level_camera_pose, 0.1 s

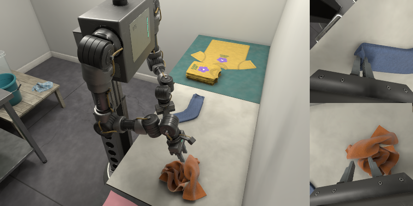R 106 859 583, 33 94 -9, -32 2 -95, 40. L 40 957 913, 10 99 -8, 97 -8 22, 8. Base. Camera 1772, -2 67 75, 100 3 0
R526715396533594491468502405040 L510739478510599492597492522008 B500500500

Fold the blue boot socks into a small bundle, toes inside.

L511741479510599492597492522006
